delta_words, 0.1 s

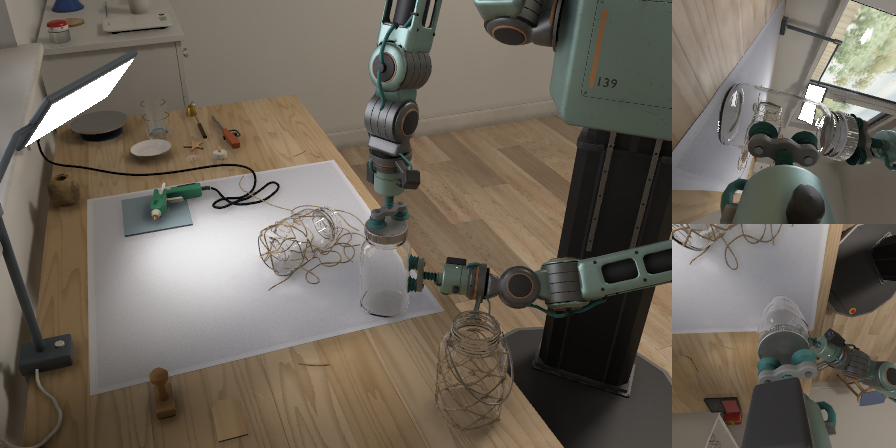R 77 591 972, -1 100 1, 84 0 53, 40. L 115 699 964, -97 -1 24, 1 -100 0, 0. Camera 777, -1 52 85, 100 2 0

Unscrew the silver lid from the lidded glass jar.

R left 1 cw 24 L down 2 tipaway 0
